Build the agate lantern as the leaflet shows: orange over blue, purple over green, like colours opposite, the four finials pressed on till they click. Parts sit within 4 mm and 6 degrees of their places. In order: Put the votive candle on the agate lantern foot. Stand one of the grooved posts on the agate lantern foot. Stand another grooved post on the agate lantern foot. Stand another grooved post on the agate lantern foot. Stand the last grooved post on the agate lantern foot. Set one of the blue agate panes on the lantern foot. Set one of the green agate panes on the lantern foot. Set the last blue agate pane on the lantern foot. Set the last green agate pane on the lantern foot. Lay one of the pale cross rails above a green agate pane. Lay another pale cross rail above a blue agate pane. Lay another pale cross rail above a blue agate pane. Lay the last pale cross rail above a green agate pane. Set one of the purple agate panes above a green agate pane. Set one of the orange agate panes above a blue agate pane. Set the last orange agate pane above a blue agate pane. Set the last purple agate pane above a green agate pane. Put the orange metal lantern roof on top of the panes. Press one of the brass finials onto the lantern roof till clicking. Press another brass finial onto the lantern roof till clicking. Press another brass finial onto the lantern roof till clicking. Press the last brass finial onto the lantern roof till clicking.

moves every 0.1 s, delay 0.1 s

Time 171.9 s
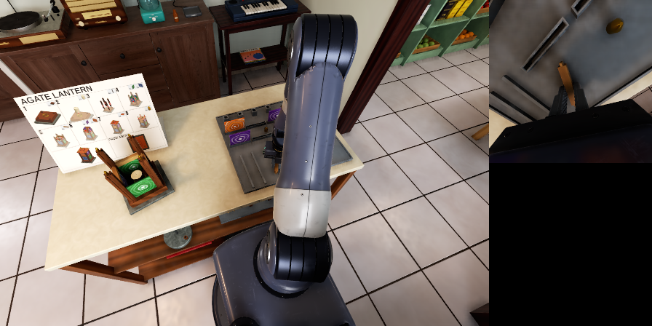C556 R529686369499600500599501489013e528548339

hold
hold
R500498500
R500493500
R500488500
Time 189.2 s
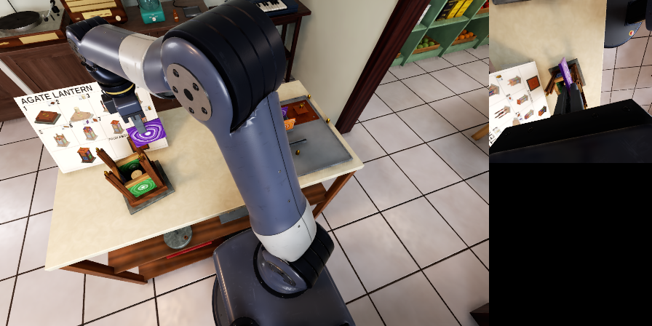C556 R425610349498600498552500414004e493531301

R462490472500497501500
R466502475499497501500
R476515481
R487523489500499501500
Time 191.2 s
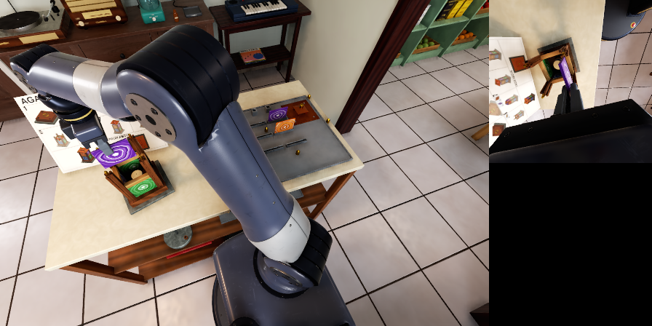C556 R407616336496600498556500417004e482536298

R501504499
R501509499
R501512499
R501513500
R501509500
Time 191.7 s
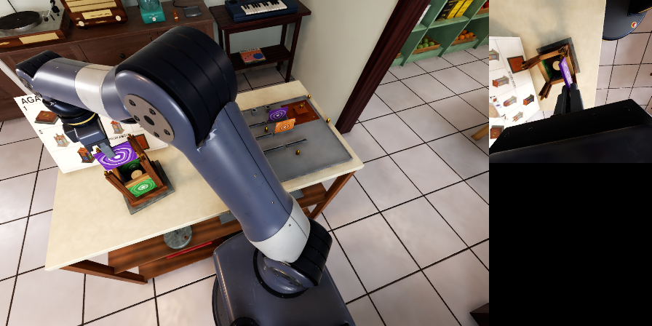C556 R407620336496600498556500417004e481536299

R501505500
R502502500
R503501500
R503501500
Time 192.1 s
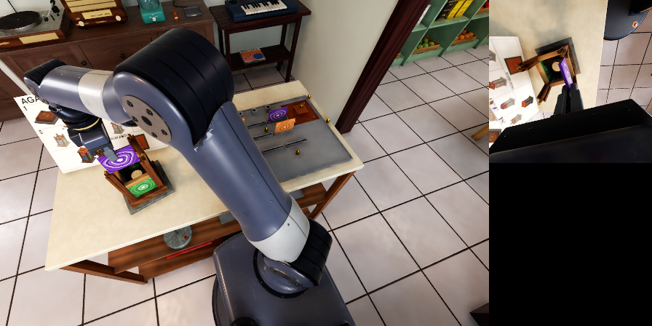C556 R407623336496600498556500417004e480537299

R502502500
R500507500501500499500
R499514499502500497500
R499523499
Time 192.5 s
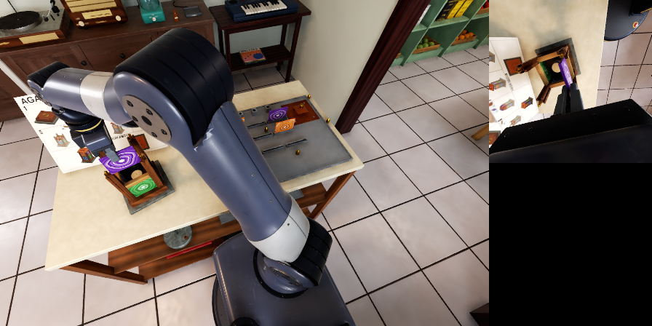C556 R408625336497600498556500417004e480537299

R500530499
R501530499500500500500
R501526499
R501520500
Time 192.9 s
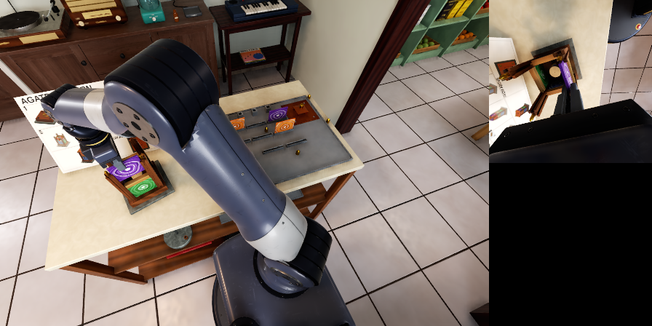C556 R407637336499600499556500417004e475541301

R502512500
R502504500
hold
hold
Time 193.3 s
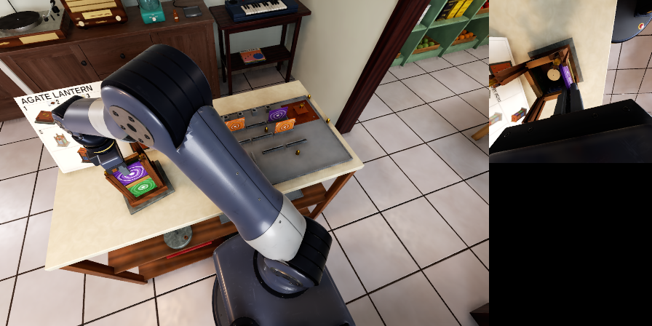C556 R407643336499600500556500417004e473543302

R501502500500500500515
hold
hold
hold
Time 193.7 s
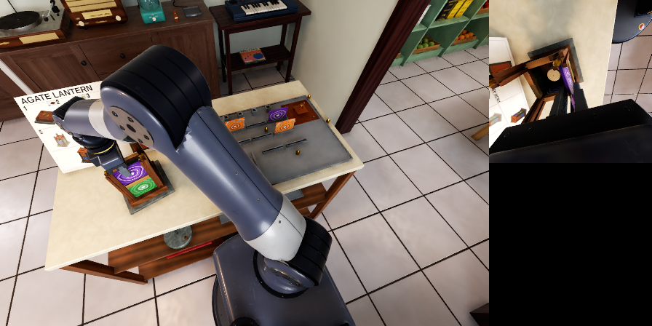C556 R407643336500600500556500417018e473543302

R501496499
R501493499
R501487499
R501481500
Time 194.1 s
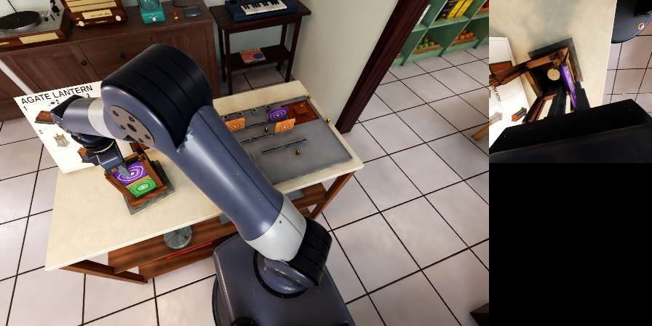C556 R407642336500600500556500417019e473542302

R504473502
R509464507
R517465515500502500503
R527475526500503500500
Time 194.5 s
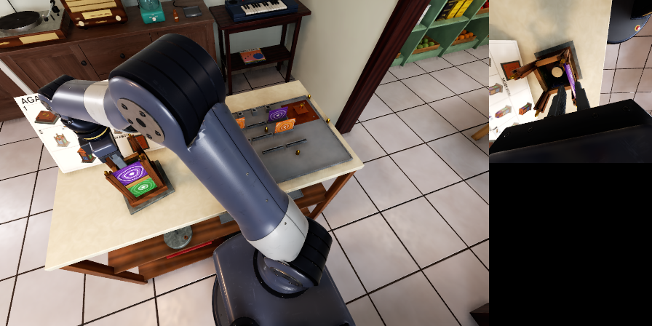C556 R409629338499600500556500417019e478539301

R534489534500503500500
R537500537500503500500
R538508537500503500500
R539513538500504499500
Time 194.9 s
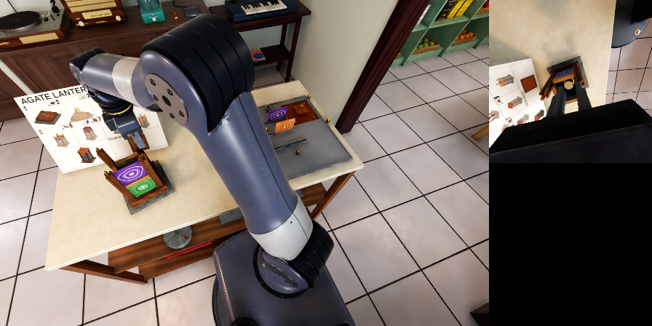C556 R423626353499600499552500415022e486536304

R538515537501504499500
R537518536501503500500
R537519536500503500500
R537520536500504500500
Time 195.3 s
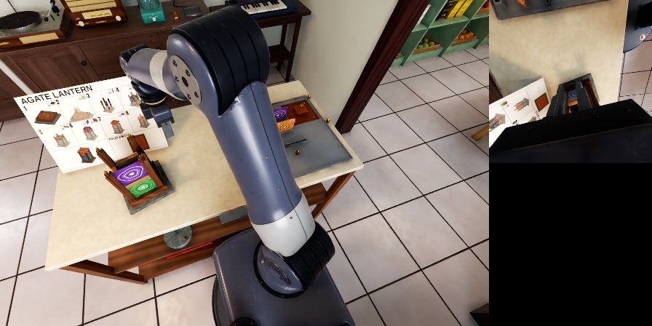C556 R439633369499600499547500412022e490537311

R536520536501504500500
R536520535501503499500
R536520535501503499500
R536520535501503500500
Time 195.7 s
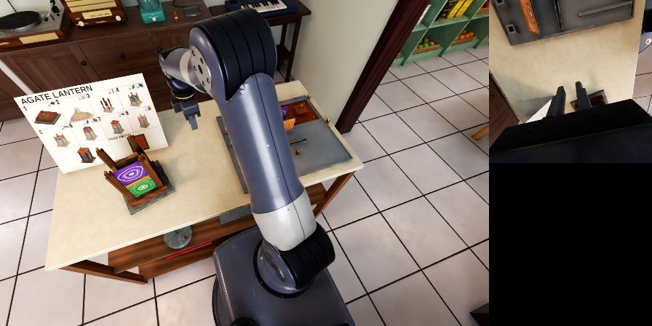C556 R454642384500600500543500410022e494541321

R537521536500503500500
R536521535500504500500
R536521535501504500500
R535521534501503500500
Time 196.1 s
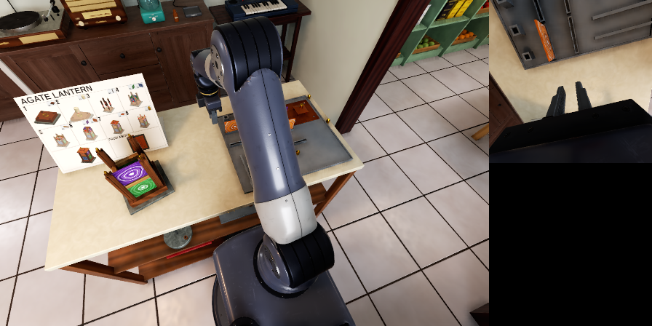C556 R469651400500600499538500407022e498547333

R532521531501503500500
R527519526
R519514518501502499500
R512511511
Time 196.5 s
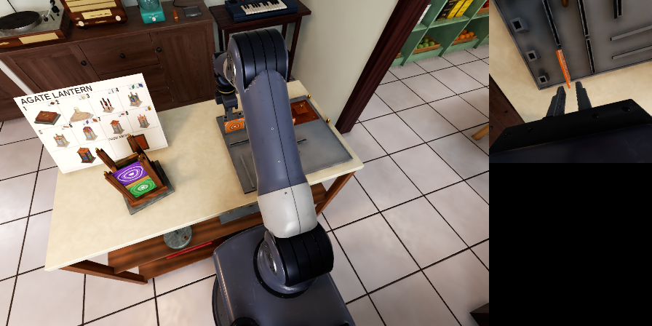C556 R482660413500600500534500406022e503556343

R506506505
hold
hold
hold
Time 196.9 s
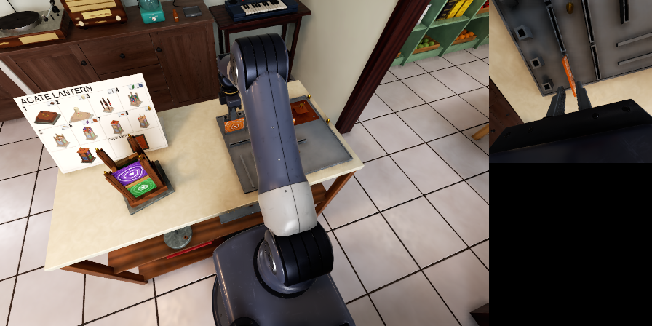C556 R484663415500600500533500406022e504559346

hold
hold
R499499499
hold
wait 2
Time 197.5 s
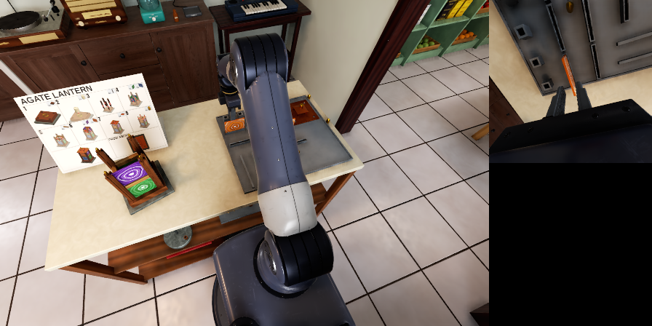C556 R483663415500600500533500406022e503559346

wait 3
R501506499
R502512499499500501500
R502517499
R501518499
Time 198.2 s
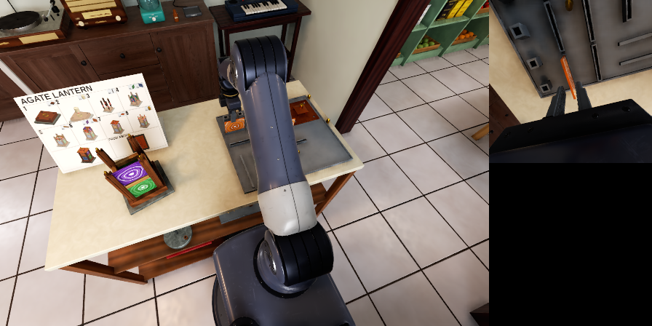C556 R484666415500600499533500406022e503561347

R500515499
R500510499
R500505500
R501503499
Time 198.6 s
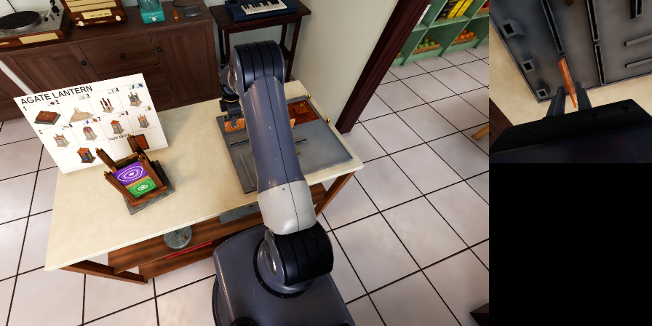C556 R484672415500600499533500406022e503564349

R501501499
hold
R500500499500500500478
hold
hold
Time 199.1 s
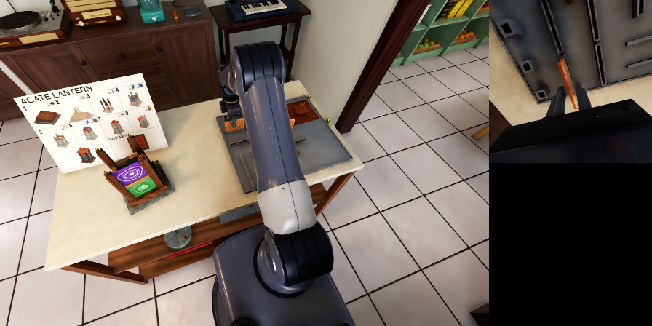C556 R484673415500600499533500406021e503564349

hold
hold
hold
R501497500
R501491499
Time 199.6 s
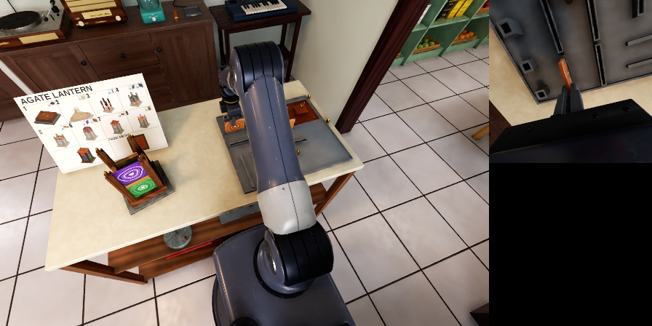C556 R484673415500600499533500406004e503564349

R501484499
R500482499
R500485499
R500491499
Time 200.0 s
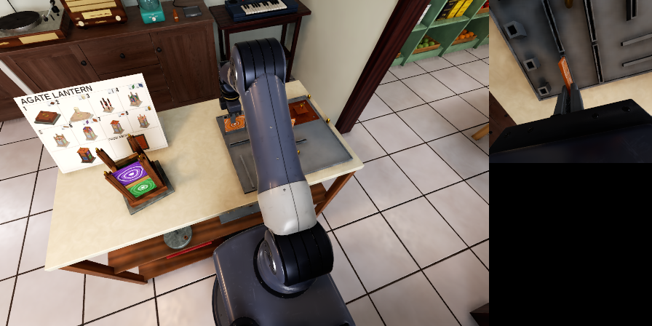C556 R484668415500600500533500406004e503562347

hold
R501498500
hold
hold
hold
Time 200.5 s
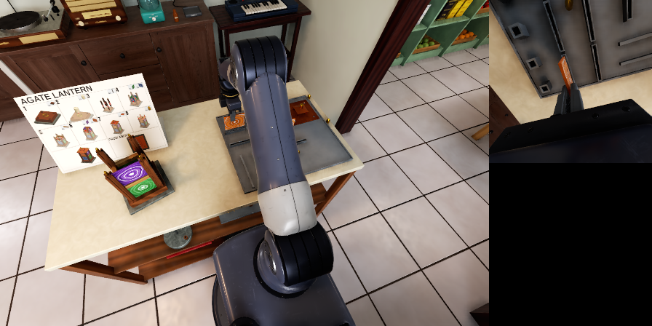C556 R484666415500600499533500406004e504561347

R496493496500497500500
R490485491500494500500
R480477482500489500500
R472473475500484500500
R468471472500481500500
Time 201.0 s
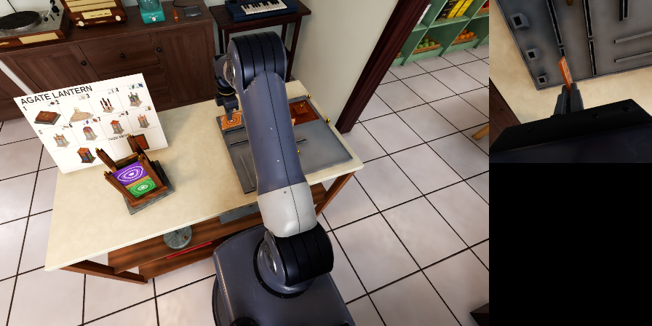C556 R479660411500600499542500409004e502557343

R467471472500481500500
R467472472499481501500
R467473472499481501500
R467474471499481500500
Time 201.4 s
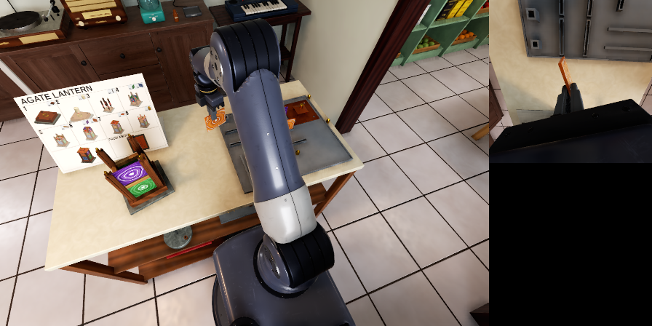C556 R465648399500600499566500425004e497548333

R467474471499481500500
R468474472500481501500
R468474473500481501500
R468474472499481500500
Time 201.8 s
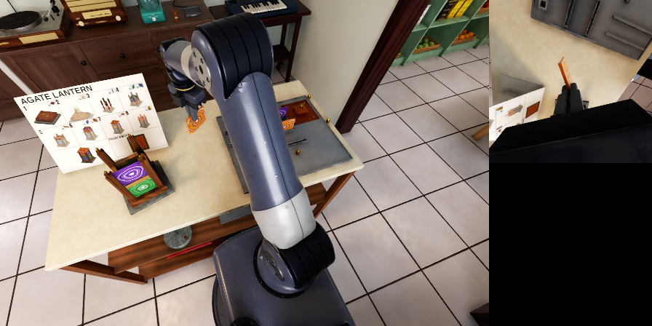C556 R450637387499600499585500447004e493543323

R467474472499481500500
R467474471499481500500
R468474472500481501500
R467474472500481501500
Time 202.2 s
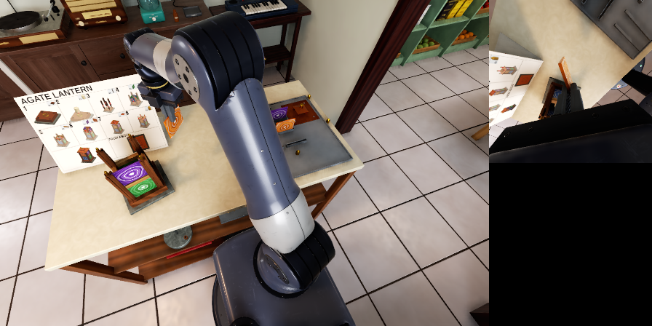C556 R436626375500600498596499473004e489540316

R468475472499481500500
R467476472499480500500
R467477472499480500500
R468479472499481500500
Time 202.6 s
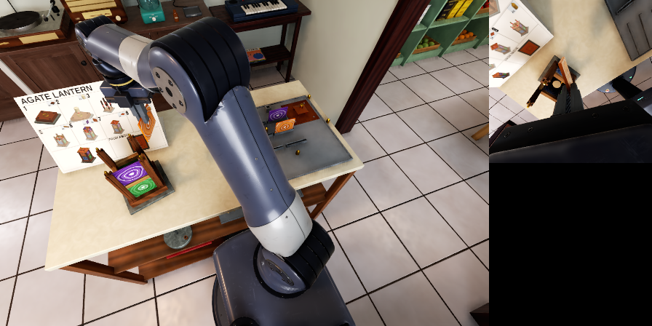C556 R421616363501600497600499502004e484539310

R468480472499481501500
R468483472500481501500
R469488472500482500500
R469494472499482500500
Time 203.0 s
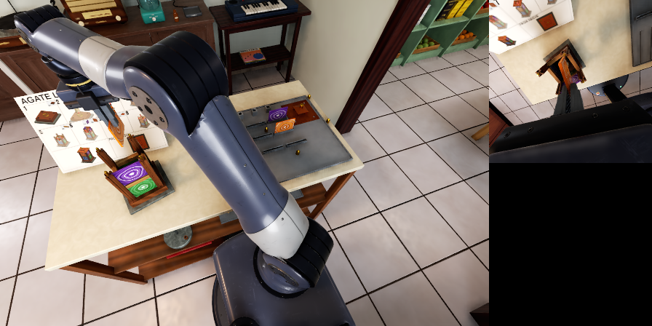C556 R407608351501600497595500531004e477542307

R471502475499483500500
R478514480500486500500
R485523487500490500500
R494522494
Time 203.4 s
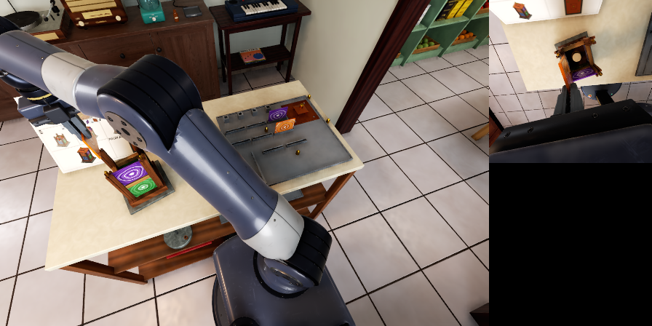C556 R394609340503600497585499553004e469547304

R499515498500499501500
R502506499
hold
R501499500
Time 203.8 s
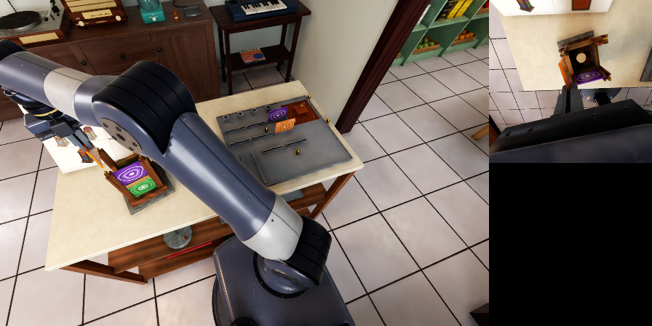C556 R393616339503600496582500557004e467548304

hold
hold
hold
hold
R502499500
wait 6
R502502499
R502506498500501500500
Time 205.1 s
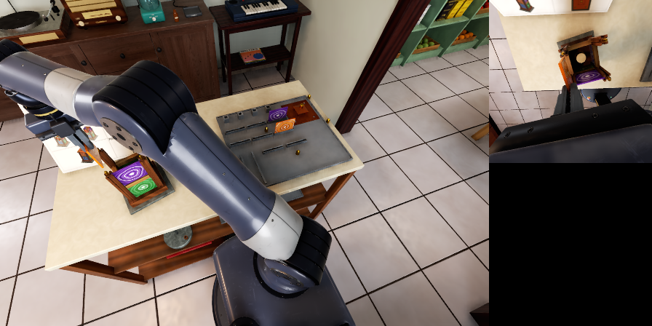C556 R393616339503600496582500557004e467548304

R501510499
R501512500
R501510500
R501505499
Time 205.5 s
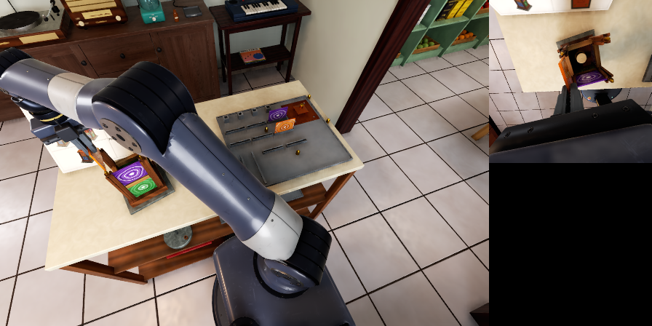C556 R393621339503600496583500556004e466549304

R501501500
R501500501
R501501501
R501503500
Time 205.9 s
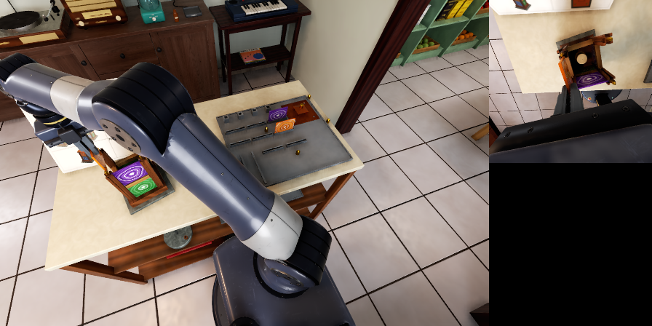C556 R393623339503600496583500556004e466549304

R502508498502500501500
R502514497503500502500
R502522498
R501529499501500501500
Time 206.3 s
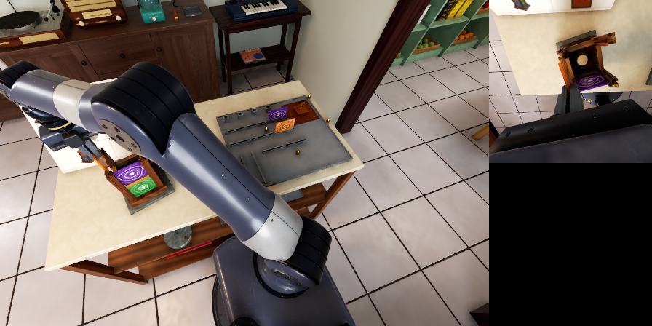C556 R393627339501600499583500556004e467549303

R501531500
R502527499
R502519499
R501511499
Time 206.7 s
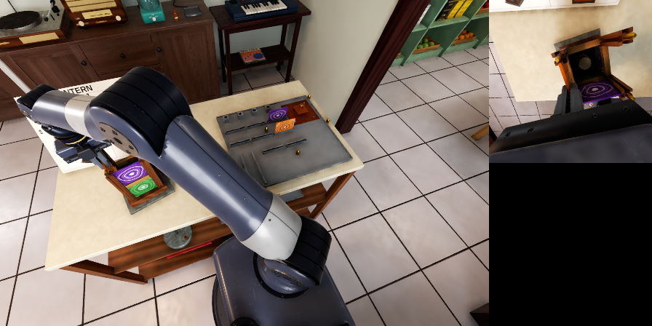C556 R393639339501600499583500556004e464551304

R501504500
hold
hold
hold
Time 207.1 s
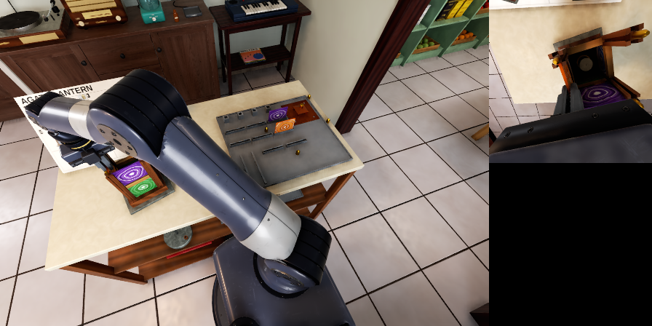C556 R393642339501600499583500556004e464552305

R501500499500500500515
hold
hold
hold
hold
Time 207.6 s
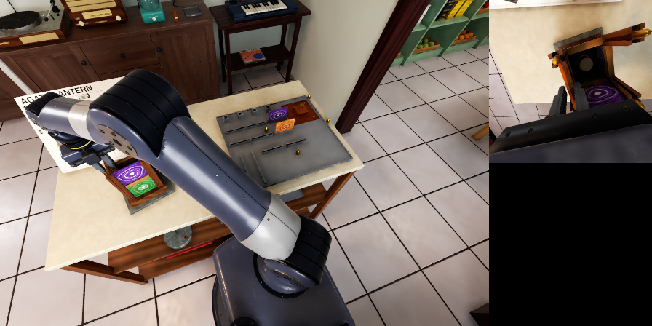C556 R393643338501600499583500556019e463552305

hold
R501492500
R501480500
R506469502501499500500
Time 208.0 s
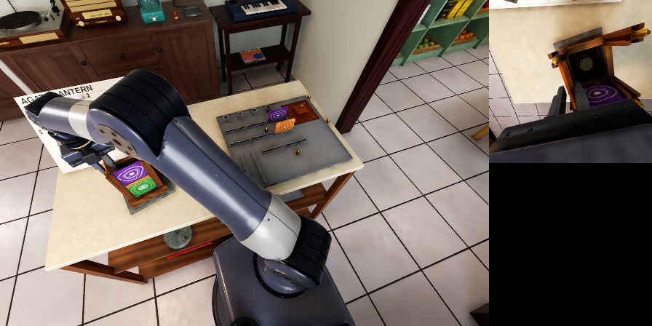C556 R393642338501600499583500556019e464552305

R514463506501497500500
R526466512500494500503
R539475519500490500500
R548486524500488500500
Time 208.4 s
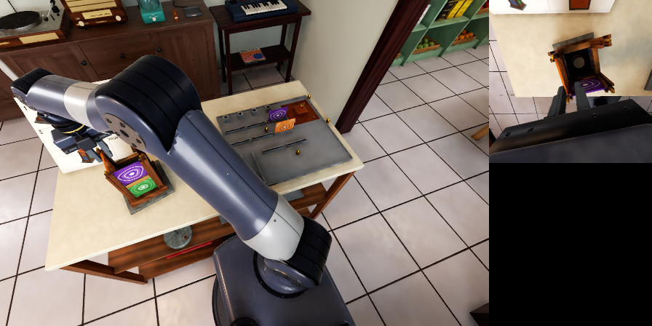C556 R398628341501600500580500560021e470545304

R551495525500488500500
R552501525500488500500
R552504525500487499500
R550507525500487499500
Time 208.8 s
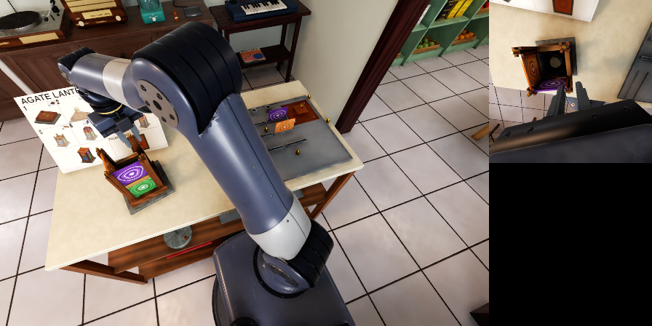C556 R419625352500600500568500573022e484537305

R550509525500488500500
R551510525501488500500
R550511525501488500500
R550512524500488499500
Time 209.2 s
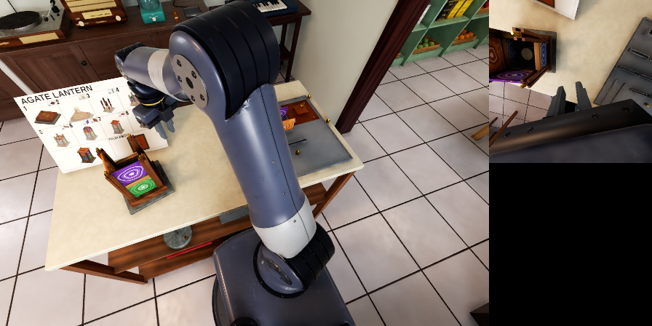C556 R441629363500600500553500585022e493534308

R550513524500488499500
R550514525501488500500
R549514524501488500500
R550514524500488499500
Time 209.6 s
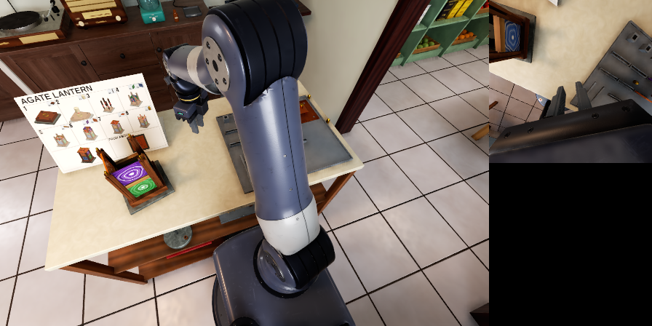C556 R462635374500600500537500593022e501533312

R550514525500488499500
R549514524501488500500
R549514524501488500500
R549514524501488499500
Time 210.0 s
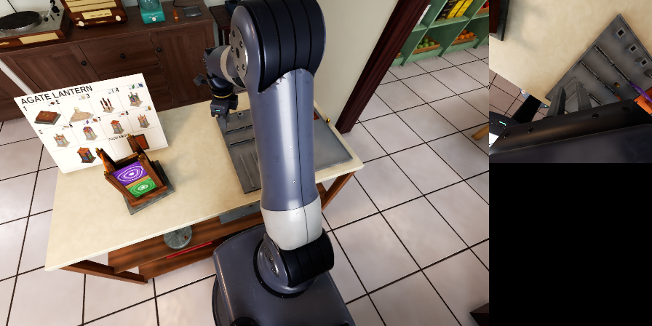C556 R483641385500600500519500598022e508535319

R550515525500487499500
R548514524500488500500
R549515524501488500500
R549515524501488499500
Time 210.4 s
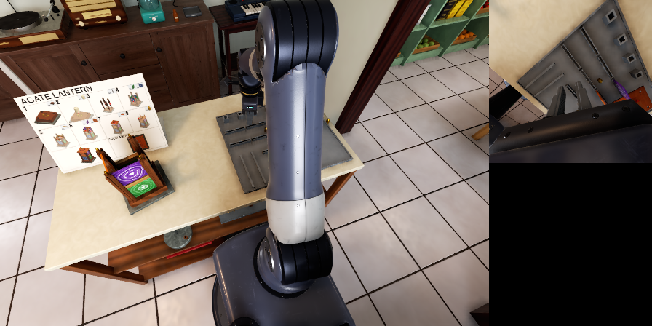C556 R504648396499600499501501600022e515540328

R549515524500488499500
R548515523500488499500
R548516524501488500500
R544516522501489500500
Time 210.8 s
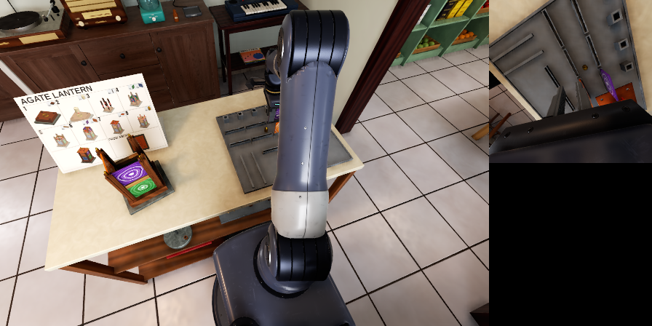C556 R524655407500600499482501598022e524547338

R537514518501491499500
R528511513501493499500
R518509508500495500500
R509505504
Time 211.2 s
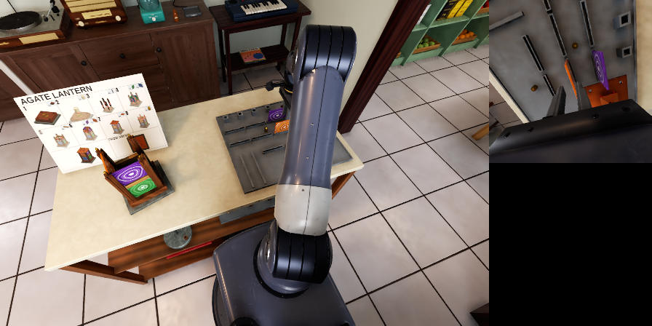C556 R541661415500600500469500595022e532555345

hold
hold
hold
R500500499
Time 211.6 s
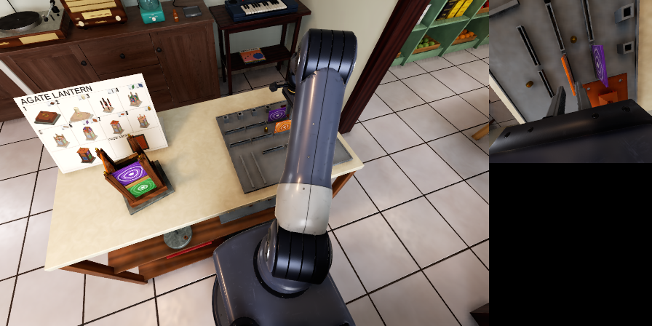C556 R543663416500600500467500594022e534557346

hold
R499500498
hold
hold
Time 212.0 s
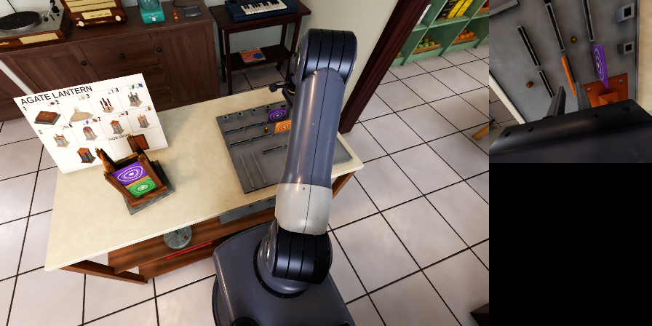C556 R543663416500600500467500594022e533557346

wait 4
R499506500
R499512500500499500500
R499517499
R500518499
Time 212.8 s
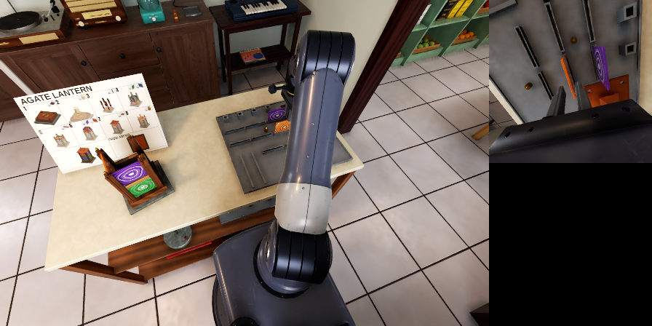C556 R542666416500600500466500594022e533558347

R500515499
R500510499
R500506499
R500503499
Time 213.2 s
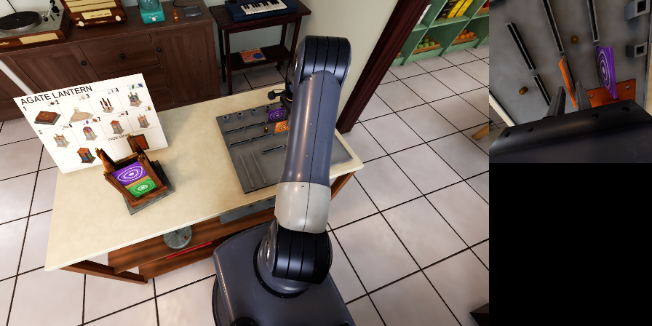C556 R542672416500600500466500594022e534562350

hold
R500500499500500500478
hold
hold
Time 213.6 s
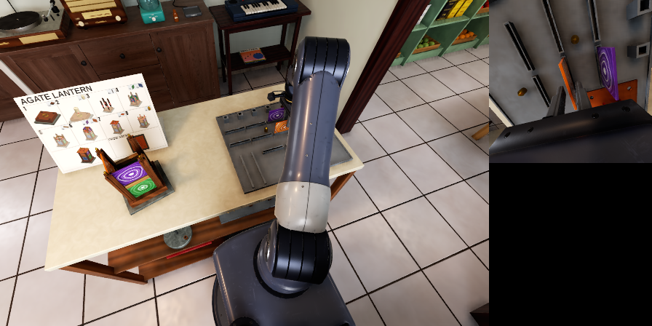C556 R542673416500600500466500594019e534562350

hold
hold
hold
R501497499
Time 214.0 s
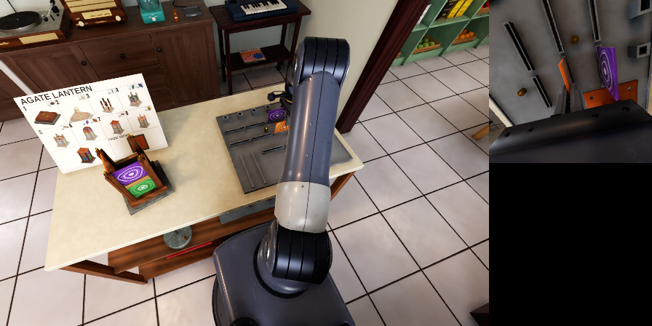C556 R542673416500600499466500594004e534562350

R501490499
R500484499
R500483499
R500485500
